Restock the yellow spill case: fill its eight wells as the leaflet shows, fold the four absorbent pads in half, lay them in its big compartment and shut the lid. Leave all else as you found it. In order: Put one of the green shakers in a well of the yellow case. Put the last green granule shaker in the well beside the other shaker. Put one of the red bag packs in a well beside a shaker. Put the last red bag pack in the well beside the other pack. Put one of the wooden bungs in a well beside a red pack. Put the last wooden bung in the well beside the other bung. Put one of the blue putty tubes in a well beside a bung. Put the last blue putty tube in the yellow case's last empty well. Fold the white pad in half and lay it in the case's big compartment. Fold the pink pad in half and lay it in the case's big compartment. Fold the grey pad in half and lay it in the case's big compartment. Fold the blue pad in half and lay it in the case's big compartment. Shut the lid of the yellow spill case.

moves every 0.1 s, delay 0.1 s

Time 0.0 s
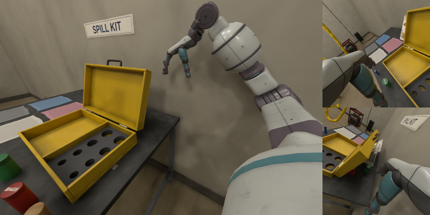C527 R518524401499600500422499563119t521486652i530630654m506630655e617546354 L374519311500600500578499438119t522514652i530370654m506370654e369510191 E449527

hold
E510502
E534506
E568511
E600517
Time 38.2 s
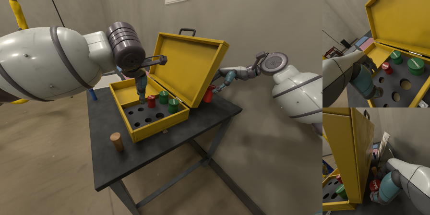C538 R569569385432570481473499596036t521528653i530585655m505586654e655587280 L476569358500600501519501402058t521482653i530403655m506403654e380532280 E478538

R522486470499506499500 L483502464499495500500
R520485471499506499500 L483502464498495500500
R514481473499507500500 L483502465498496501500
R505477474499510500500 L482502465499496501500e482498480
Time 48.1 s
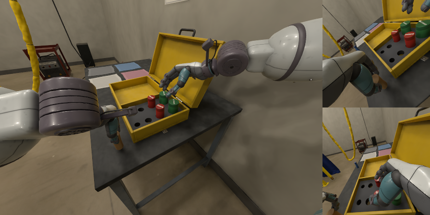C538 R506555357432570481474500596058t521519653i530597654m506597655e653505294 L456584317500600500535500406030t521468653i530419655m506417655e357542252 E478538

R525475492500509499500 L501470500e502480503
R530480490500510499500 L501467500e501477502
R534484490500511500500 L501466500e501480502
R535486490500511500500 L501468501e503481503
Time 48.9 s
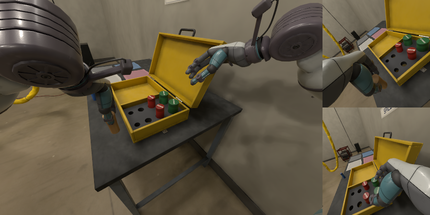C538 R531538351429570504504499600058t521519653i530597654m506597655e664553282 L457562320500600500535500406030t521468653i530419655m506417655e359528255 E478538

R536496499499507499500 L508499527500501500500
R537503505 L509500528500501500500
R538507508500501499500 L509500529e513498516
R538509510500501499500 L508500529501501500500t501482496i500511497e511499514
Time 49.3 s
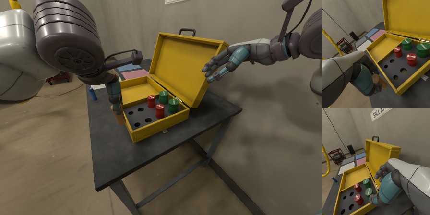C538 R547537351429570509513500599058t521519653i530597654m506597655e661572279 L460561331500600499533499406030t521468653i530419655m506417655e364528262 E478538

R538509510 L508500528501502500500t502480495i500512496m500508497e511499513
R537508510500501499500 L508501527t502478494i500514496
R537509510 L508500528501501500500
R535512511 L508500528501501500500
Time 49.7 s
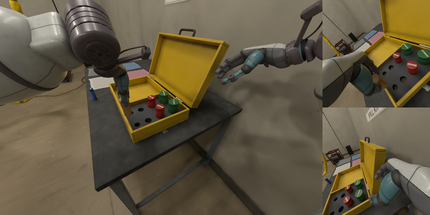C538 R562541355430571511514500599058t521519653i530597654m506597655e658587273 L464561343500600499532499405029t522468653i530419654m505417654e369528268 E478538

R531514513500497500500 L509500528t501480495i499512497
R523520517500492500500 L509500528500501500500t502478494i499513496
R517527521500488500500 L508500528500502500500t501480495i499512496e514497513
R513530524500486500500 L508500528t501483496i499510497m501507498
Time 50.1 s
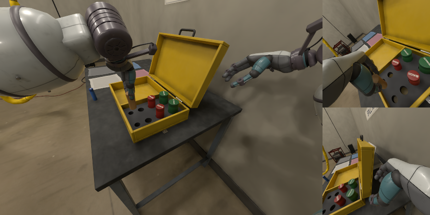C538 R574548361429571505507500600058t521519653i530597654m506597655e655596269 L467561355500600499530499405029t522468653i530419655m505417654e375529275 E478538

R511530524500486500500 L508500528501501500500t501484496
R507529524500486500500 L508501528501501500500t501481495i499511497m501507497
R503527525500487500500 L508502526t502479494i499513496m500508497
R493523527500489500500 L506507519501501500500t502478494
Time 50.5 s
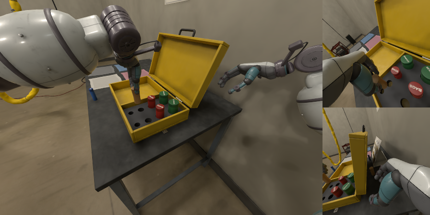C538 R578561371430571490486500599058t521519653i530597654m506597655e653598269 L470562367500600499528499404030t522468653i530419654m506417654e381528280 E478538

R484519528500492500500 L504513512
R479517528500493501500 L500518506t501481495i500512497e499508500
R477516529501493501500 L499521502t501485497i500509498m501506498e498509499
R477516529501493501500 L500522500e496512498
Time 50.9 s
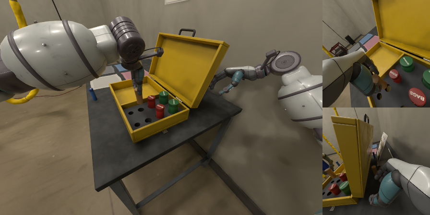C538 R571569382432570480472501596058t521519653i530597654m506597655e652594277 L472567372500600499527500404029t522468653i530419654m505417654e384531283 E478538

R478515529500494501500 L500522500e496513498
R478514529500494501500 L500517500t501485496e498510499
R477512529501495500500 L500511500e497506498
R477509528501497500500 L500505499
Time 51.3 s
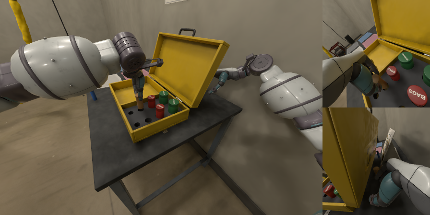C538 R562575394434570472462501592058t521519653i530597654m506597655e648589288 L472575372500600500527500404030t522468653i530419655m505417654e383535283 E478538

R478505528501498500500 L500502499
R478503528501499501500
R478503528501499500500 L500500500
R478503528500499500500
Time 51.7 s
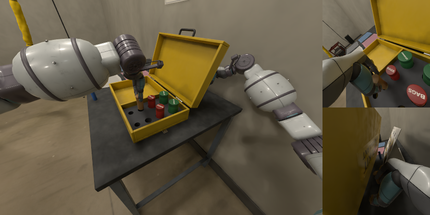C538 R553577405435570470458500591058t521519653i530597654m506597655e639589301 L472576371500600500527500404030t522468653i530419655m505417654e383535283 E478538

R479502528500499500500
R478503528501499500500
R478503528501499500500
R479504526501499500500
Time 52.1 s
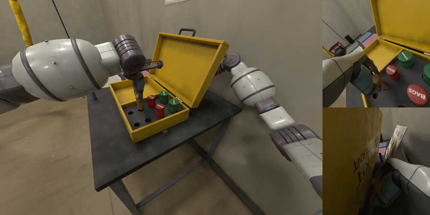C538 R544579417436569468456500590058t521519653i530597654m506597655e627590312 L472576371500600500527500404030t522468653i530419655m505417654e383536283 E478538

R481505522501498500500
R486506515
R491505508500499500500
R496503503
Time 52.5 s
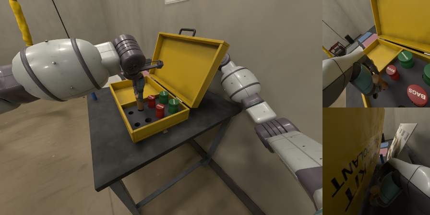C538 R537581425436569466453500588058t521519653i530597654m506597655e616589321 L472576371500600500527500404030t522468653i530419655m505417654e383535282 E478538

hold
hold
R500501500
R499502500 L500501500
R498504500501499499500
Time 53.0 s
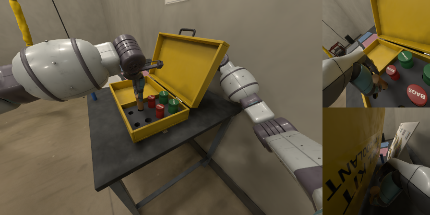C538 R537581425437569466453500588058t521519653i530597654m506597655e615590321 L472576371500600500527500404030t522468653i530419655m505417654e383536283 E478538

R498504499501498499500 L500503499
R498504499500497499500 L500505499
R498505500 L500506500
R497505500500498500500 L500506501
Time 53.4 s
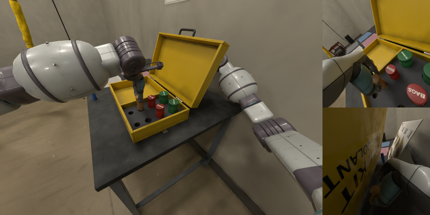C538 R536583425438570465451500587058t521519653i530597654m506597655e614590322 L472577371500600500527500404030t522468653i530419655m505417654e383536282 E478538

R498505499 L500506500
R498505499501499499500 L500506500
R498505499501499499500 L500505500
R498505499500499500500 L500505500
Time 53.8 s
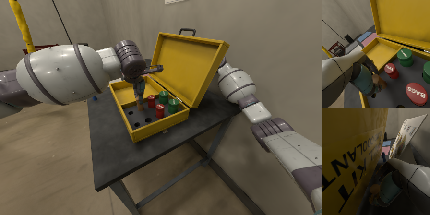C538 R535585425439571464449500586058t521519653i530597654m506597655e613590322 L472580371500600500527500404030t522468653i530419655m505417654e383538282 E478538

R499506499 L500506500
R499505499 L500506500
R498505499 L500506500
R498505499 L500505500
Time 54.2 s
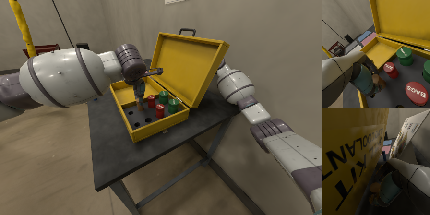C538 R534587425439571464448500586058t521519653i530597654m506597655e613591322 L472582371500600500527500404030t522468653i530419655m505417654e383539282 E478538

R498506499 L500506500
R499505499 L500506500
L500506500
R500501500 L500506500e499500499
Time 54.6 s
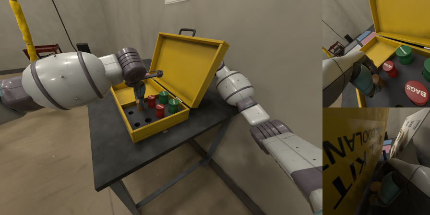C538 R534590424440571464448500586058t521519653i530597654m506597655e613593321 L472585371500600500527500404030t522468653i530419655m505417654e382541282 E478538

L500506500
L500505500
Lt500483496i499511497m501507497
L500500500t501480495i499513496m501509497
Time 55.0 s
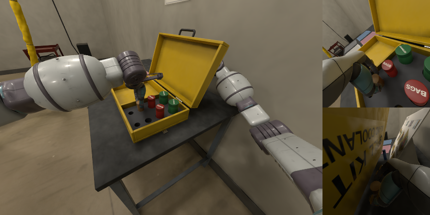C538 R534590424439571464448500586058t521519653i530597654m506597655e613593321 L472587372500600500527500404030t522468653i530419655m505417654e382541282 E478538

hold
hold
hold
hold
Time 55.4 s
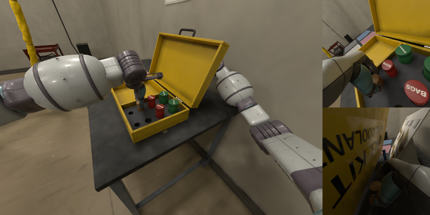C538 R534590424439571464448500586058t521519653i530597654m506597655e613593321 L472586371500600500527500404029t521468653i530419654m506417654e382541282 E478538

hold
Rt500503500i500498500m500497500 Lt500487497i500508498m500505498
Rt500506500i500494500m500494500 Lt500498500i500501500m500501500
Rt500510500i500491500m500490500 Lt500501500i500499500m500499500
Rt500511500i500489500m500489500
Rt500510500i500489500m500489500 Lt500501500i500499500m500499500
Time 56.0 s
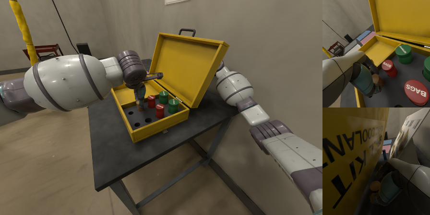C538 R534590424439571464448500586044t522526653i530590654m506590655e613593321 L472586371500600500527500404033t521470653i530417655m505415654e382541282 E478538

Rt500509500i500489500m500489500 Lm500499500
Rt500498500i500496500m500496500 Lt500504500i500496500m500496500
Rt500506498m500499499 Lt500508500i500490500m500491500
Rt502517496i499494498m500498498 Lt500507500i500490500m500493500
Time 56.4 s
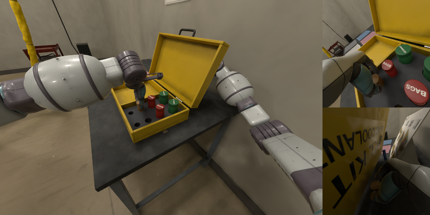C538 R534590424439571464448500586033t521528654i530582655m506582655e613593321 L472587371500600500527500404037t521472653i530415655m505413654e382541282 E478538

Rt502526493i499490496m501495497 Lt500503500i500494500m500496500
Rt502522494i499488496 Li500499500
Rt502523494i500485496m501490497
Rt502522494
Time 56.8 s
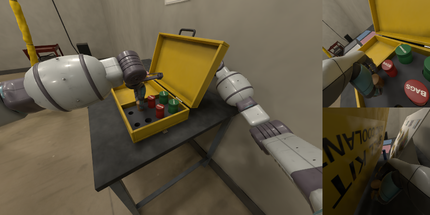C538 R534590424439571464448500586030t522532653i530583654m506584654e613593321 L472587371500600500527500404049t521477653i530407655m505407654e382541282 E478538

hold
hold
R501496501 L500497499
R503492501 L500493499
R505486502 L500487500
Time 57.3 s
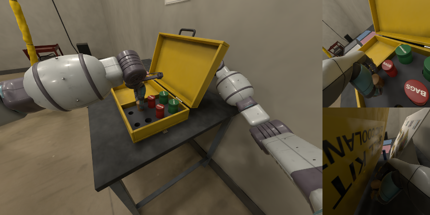C538 R534589424439571464448500586030t522532653i530583654m506583655e613593321 L472586371500600500527500404049t521476653i530407655m505407654e382541282 E478538

R507483500 L500482500
R511484493500501500500 L499474500
R517487484500502500500 L497469501e499482499
R522490477500503500500 L489473505500499500500e497484497
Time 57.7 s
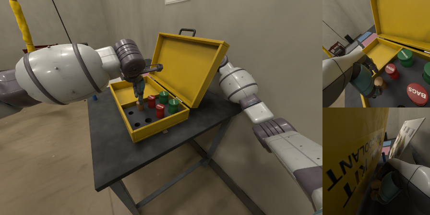C538 R538583423439571464449500586030t522532653i530583654m506583655e615590321 L472577371500600500527500404049t521476653i530407655m505407654e383538282 E478538

R524492473500504500500 L480483508e493491494
R524494471500504500500 L473494512500499500500e489499491
R523494471499503500500 L469498515500498500500e488501490
R524493471499503501500 L468499515500498500500e489500490
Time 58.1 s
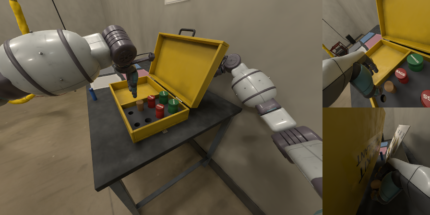C538 R547580412437571469454499589030t522532653i530583654m506583655e628591311 L463571375500600500529500404049t521476653i530407655m505407654e380534280 E478538

R524493471499503501500 L469499514500498500500e490501491
R525493470499504500500 L469499514501498500500e490502491
R524493470499504500500 L468500514501498500500e491502492
R524490471500504500500 L468499515500498500500e492500492
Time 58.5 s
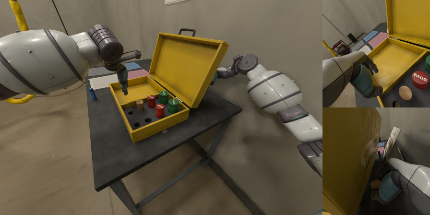C538 R557577400436571472460500592030t522532653i530583654m506583655e642589298 L450570381500600500531500405049t521476653i530407655m505407654e376534276 E478538

R524488471500505500500 L468499514500498500500e494499494
R524485470499506500500 L469499514e494500494
R523485470499507500500 L469500514501498500500e494501494
R523484470499507500500 L468499515
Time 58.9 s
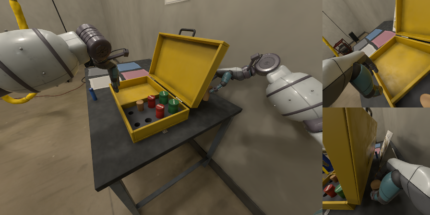C538 R567571387433571478468499595030t522532653i530583654m506583655e652588284 L436570387500600500534500406049t521476653i530407655m505407654e373534274 E478538

R523485470499507500500 L468500515500498500500
R523485470499507500500 L468500514500498500500
R521483471499507500500 L469500514500498500500
R513479473499509500500 L469499514501498501500
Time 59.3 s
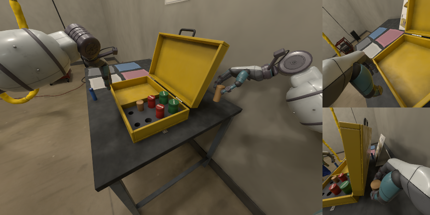C538 R576565375431571486479499598030t522532653i530583654m506583655e655593272 L423570393501600500536499407049t521476653i530407655m505407654e371535272 E478538

R504475475499511500500 L469500514501498501500e499497499
R495472476500513500500 L469500514500498500500
R490469477500515500500 L468499514500498500500
R486469478499515499500 L469500515501498500500
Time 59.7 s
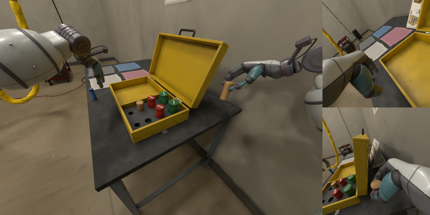C538 R577554365429570498497499600030t522532653i530583654m506583655e655596266 L410570399501600499539499408049t521476653i530407655m505407654e371535271 E478538

R484470479499514499500 L469499515501498500500
R477476482500509500500 L469500514
R471483486500505500500 L468500514501498501500e502497502
R466488489500501500500 L468500515501498501500
